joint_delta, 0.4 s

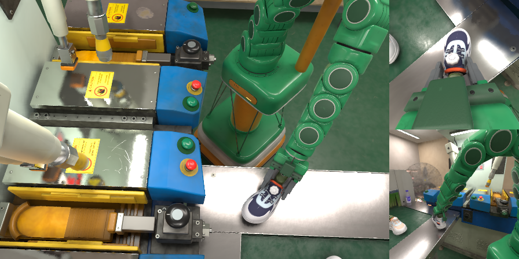R joints -53 6 -15 33 -38 2 92, 471 416 80, 60 16 -78, 25 -97 0, 57. Camera 867 456 981, -35 -35 -87, -73 68 2

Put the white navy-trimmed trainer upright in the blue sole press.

R483479592480425566454482
